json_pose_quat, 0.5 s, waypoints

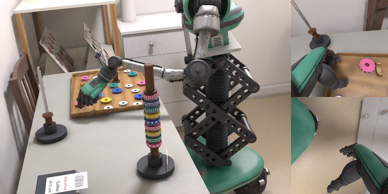R 7 -357 518, -69 16 -70, 60 -42 -68, 96, tips 15 -12 123, 21 106 124, 4 106 125, -13 107 122, -28 104 102. L 566 351 805, 24 -28 -93, -76 -64 0, 36, tips 15 -12 124, 15 -81 125, 6 -44 75, -10 -40 66, -21 -39 60. Base. Camera 242 1763 1460, 5 -91 -41, -100 -2 -7
{"right": {"position": [0.007, -0.357, 0.518], "rotation": [0.266, -0.794, -0.469, 0.280], "gripper": 0.096, "thumb": [0.015, -0.012, 0.123], "index": [0.021, 0.106, 0.124], "middle": [0.004, 0.106, 0.125], "ring": [-0.013, 0.107, 0.122], "little": [-0.028, 0.104, 0.102]}, "left": {"position": [0.566, 0.351, 0.805], "rotation": [0.077, 0.891, -0.415, 0.169], "gripper": 0.036, "thumb": [0.015, -0.012, 0.124], "index": [0.015, -0.081, 0.125], "middle": [0.006, -0.044, 0.075], "ring": [-0.010, -0.040, 0.066], "little": [-0.021, -0.039, 0.060]}, "base": [0.000, 0.000, 0.000]}

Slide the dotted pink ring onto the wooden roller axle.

{"left": {"position": [0.605, 0.285, 0.800], "rotation": [0.066, 0.901, -0.394, 0.168], "gripper": 0.035}}
